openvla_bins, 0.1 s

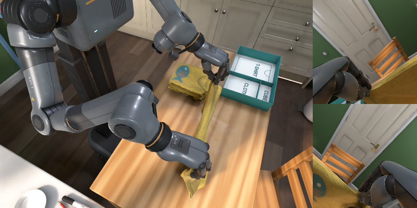R 98 151 494, 25 65 72, 92 9 -39, 0, tips 17 37 124, 24 52 125, 6 53 125, -13 48 121. L 202 -82 665, 25 65 72, -91 -10 41, 0, tips 13 -42 123, 24 -50 125, 6 -54 126, -13 -47 120. Base. Camera 1541, -1 -60 -80

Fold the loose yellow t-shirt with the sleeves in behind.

121 129 134 128 130 127 0 128 128 128 128 128 128 128 128 128 128 128 128 121 129 134 128 129 128 1 128 128 128 128 128 128 128 128 128 128 128 128 128 128 128
